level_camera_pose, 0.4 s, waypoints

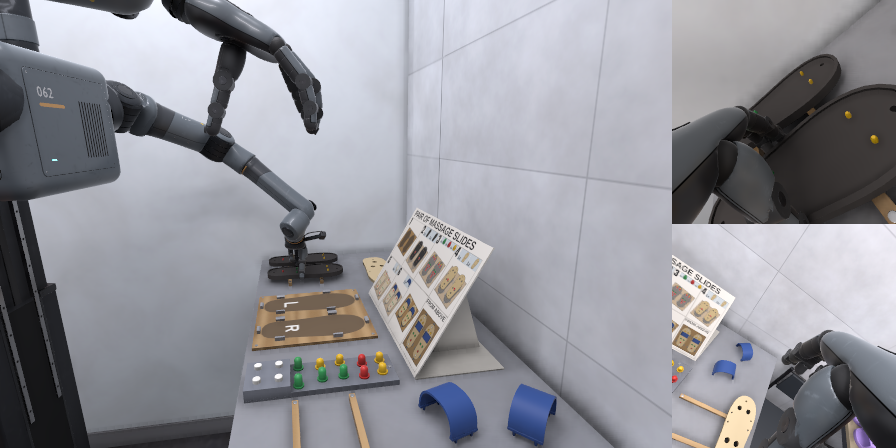R -88 -18 460, 0 100 0, 100 0 1, 96, tips 17 -13 122, 29 106 123, 6 107 125, -18 107 121. L -137 451 1230, -1 100 4, 13 4 -99, 93, tips 16 9 123, 29 -101 124, 6 -99 124, -13 -40 60. Base. Camera 479, -1 23 97, 100 3 0
R478495365500600500600500501096t500500500i500500500m500500500r500500500 L466613558499600504513504401093t500500500i500500500m500500500r500500500 B500500500

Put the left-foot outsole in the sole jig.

L467605550499600504513505401078t500486503i499508501m500505500r500499498
